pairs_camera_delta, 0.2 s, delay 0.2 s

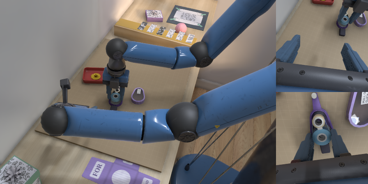R -90 14 1072, -7 72 69, 99 13 -3, 40. L -195 55 887, 3 -7 100, 99 13 -2, 94. Base. Camera 1629, 7 -72 -69

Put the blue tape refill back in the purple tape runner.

R: position x=+0 y=+5 z=+5 rotation rx=+0.1 ry=-0.3 rz=+0.3 grip=-4 | base forward=+0 left=+0 turn_left=+0.0
